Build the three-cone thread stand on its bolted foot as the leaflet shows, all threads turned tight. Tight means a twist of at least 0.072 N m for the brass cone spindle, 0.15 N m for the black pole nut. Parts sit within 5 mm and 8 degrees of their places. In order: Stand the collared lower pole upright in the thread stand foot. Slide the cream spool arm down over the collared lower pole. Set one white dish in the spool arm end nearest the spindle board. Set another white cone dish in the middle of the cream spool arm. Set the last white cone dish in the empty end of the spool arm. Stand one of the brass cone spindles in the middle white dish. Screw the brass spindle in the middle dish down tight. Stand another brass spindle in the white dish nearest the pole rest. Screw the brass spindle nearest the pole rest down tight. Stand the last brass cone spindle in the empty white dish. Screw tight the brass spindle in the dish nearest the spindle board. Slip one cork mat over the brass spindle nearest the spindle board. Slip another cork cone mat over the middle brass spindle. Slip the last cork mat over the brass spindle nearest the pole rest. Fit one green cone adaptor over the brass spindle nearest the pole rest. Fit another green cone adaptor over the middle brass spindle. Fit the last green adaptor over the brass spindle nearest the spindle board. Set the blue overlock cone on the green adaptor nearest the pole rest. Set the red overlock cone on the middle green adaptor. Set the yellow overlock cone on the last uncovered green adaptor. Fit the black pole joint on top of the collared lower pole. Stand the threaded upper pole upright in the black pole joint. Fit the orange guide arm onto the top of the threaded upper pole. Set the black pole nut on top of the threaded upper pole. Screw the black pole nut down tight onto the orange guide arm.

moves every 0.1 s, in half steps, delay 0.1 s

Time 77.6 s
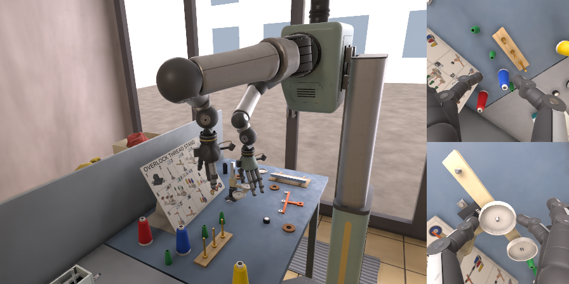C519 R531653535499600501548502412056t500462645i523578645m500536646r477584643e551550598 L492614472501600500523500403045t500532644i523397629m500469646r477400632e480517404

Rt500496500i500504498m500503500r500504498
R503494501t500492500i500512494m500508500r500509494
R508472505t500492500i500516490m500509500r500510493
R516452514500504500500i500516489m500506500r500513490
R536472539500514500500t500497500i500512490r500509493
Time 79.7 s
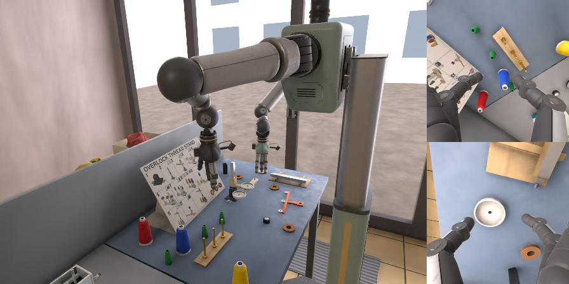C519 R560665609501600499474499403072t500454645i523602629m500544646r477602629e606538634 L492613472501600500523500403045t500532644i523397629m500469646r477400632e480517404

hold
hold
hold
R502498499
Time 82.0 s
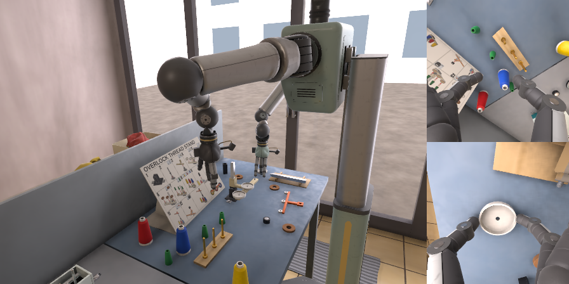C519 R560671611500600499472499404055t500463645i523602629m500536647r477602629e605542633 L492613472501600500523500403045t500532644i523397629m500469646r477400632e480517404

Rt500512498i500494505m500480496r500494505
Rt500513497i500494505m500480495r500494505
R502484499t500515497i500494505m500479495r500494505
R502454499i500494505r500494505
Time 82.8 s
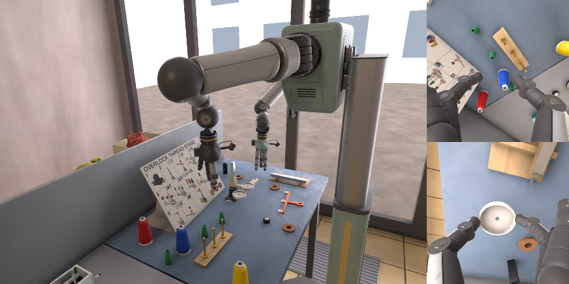C519 R559657606499600500478499402052t500463645i523589639m500533646r477589639e608536635 L492613472501600500523500403045t500532644i523397629m500469646r477400632e480517404

R473476411502466499500i500495503r500495503
R472484409500466500500i500495503r500496502
R473484411500466500500i500495503r500500499
R476482411500466500500r500499500e423512474
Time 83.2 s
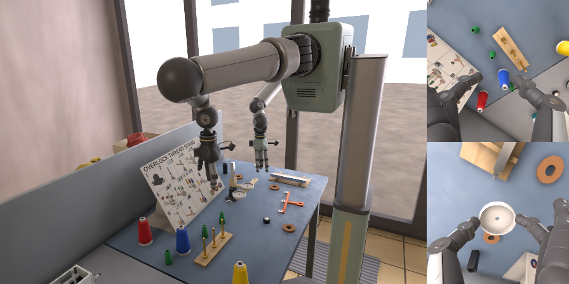C519 R553652587500600500503500400052t500463645i523585642m500533646r477585642e597537633 L492614472501600500523500403045t500532644i523397629m500469646r477400632e480517404

R473482411498466501500i500498501r500496502e420510469
R473482411501466502500r500494503
R476484411501466502500
R474484412500466500500
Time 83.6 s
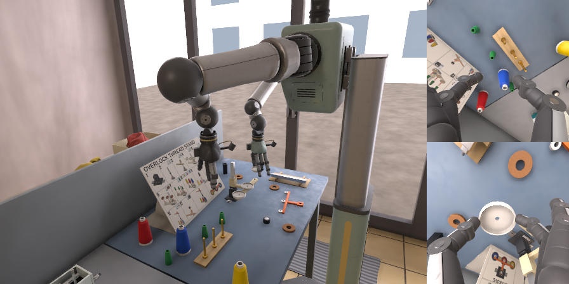C519 R547648568499600500529501404052t500463645i523582644m500533646r477581644e580540627 L492614472501600500523500403045t500532644i523397629m500469646r477400632e480517404

R478490427500472500500i500499500r500497501
R485504446500480500500
R493510469498488501500
R500506488498494501500i500497501
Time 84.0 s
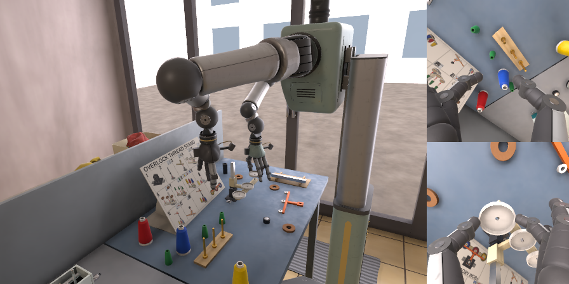C519 R542648554499600500547500412052t500463645i523581644m500533646r477578645e566543617 L492614471501600500523500403045t500532644i523397629m500469646r477400632e480517404

hold
hold
hold
R503500501
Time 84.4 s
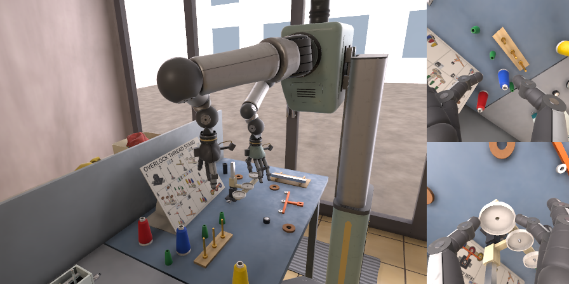C519 R542648553499600499548500412052t500463645i523578645m500533646r477577645e565544616 L492613472501600500523500403045t500532644i523397629m500469646r477400632e480517404

R503504501503500501500
R503508501504500500500
R503508501
R503508501502500499500
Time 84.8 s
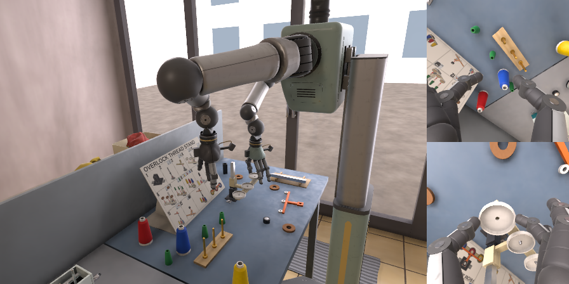C519 R542649553499600501548502412052t500463645i523578645m500533646r477577645e565545615 L492614471501600500523500403045t500532644i523397629m500469646r477400632e480517404

R503508501
R503510501
R503510501
R504508500
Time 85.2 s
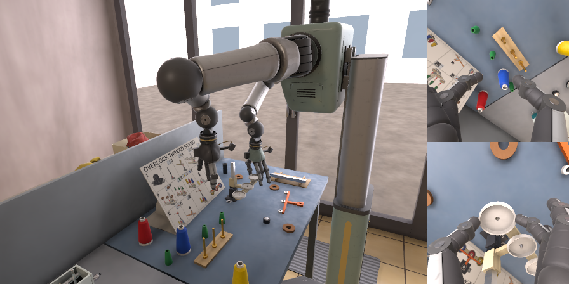C519 R542652553499600502548502412052t500463645i523578645m500533646r477577645e564546614 L492614471501600500523500403045t500532644i523397629m500469646r477400632e480517404

R503508501
R503506501
R503502501
hold
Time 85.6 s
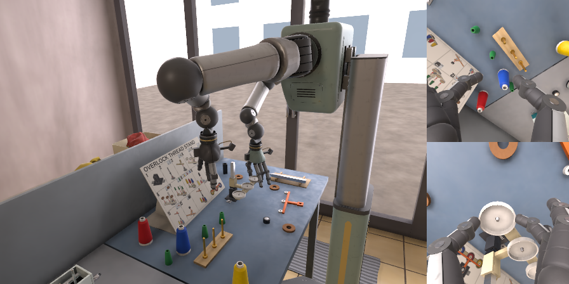C519 R542653553499600502548502412052t500463645i523578645m500533646r477577645e565547614 L492614472501600500523500403045t500532644i523397629m500469646r477400632e480517404

hold
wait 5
Rt500510498m500485497 L503526486t500499500m500502500r500497497
Rt500503500m500496500 L502556473t500495500m500505500
Rt500499500m500501500 L502576461t500492500m500508500
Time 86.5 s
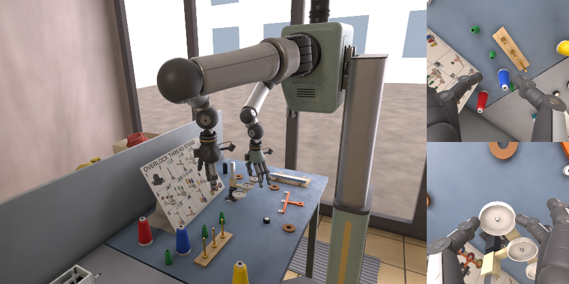C519 R542653553499600502548502412053t500463645i523578645m500534646r477577645e565547614 L492616471501600500523500403045t500532644i523397629m500469646r477400632e481518403

L502586457t500489500m500510500r500497497
Rt500499500 L503588456t500495499i500501501m500509498r500498498e517522485
Rt500499500m500501500e494494499 L503584458t500501500i500500501m500500501r500497497e511518491
Rt500496500m500503500 L502568466t500500501m500501501
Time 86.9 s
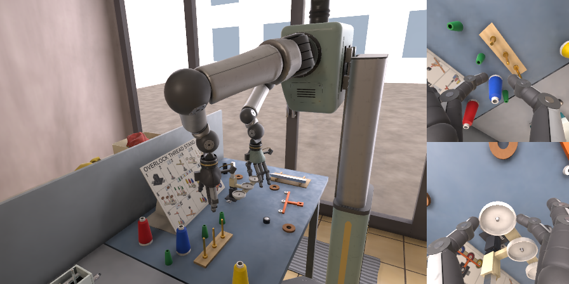C519 R542653553499600502548502412056t500462645i523578645m500536647r477577645e565547614 L492634462502600500523500403027t500524644i523397629m500479646r477401632e485523399

R503494501t500492500i500509495m500508500r500509495 L503550475501500502500t500500501m500501500
R504470502500498500500t500493500i500516491m500507500r500517491 L503528486t500489497i500502502m500517494r500498498
R508444509t500497500i500517490m500504500r500517491 Lt500499500i500499499m500502500r500496496
R524436535500490500500i500515490r500513492 Lt500498500
